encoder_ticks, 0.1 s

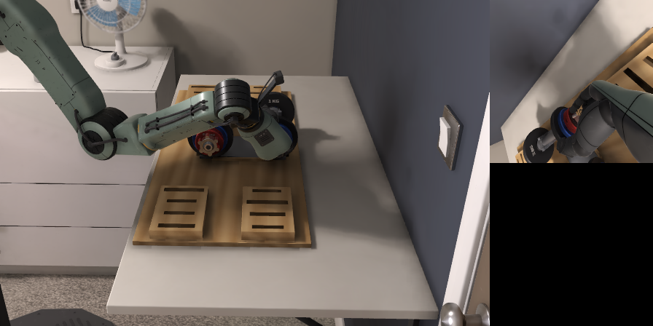R joints 54 31 89 47 -104 71, 587 -342 138, 57 78 -26, 31 -49 -81, 40, tips 20 14 149, 21 93 150, 8 52 89, -14 49 80. Torso joints 668. Base. Camera -144 -1385 738, 46 75 -48, 85 -52 1
2667,2398,3057,2585,860,2855,40,20,14,149,21,93,150,8,52,89,-14,49,80,668,0,0,2048

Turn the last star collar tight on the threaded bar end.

2665,2385,3037,2576,886,2833,44,20,14,149,20,101,150,8,52,89,-14,49,80,667,0,0,2048
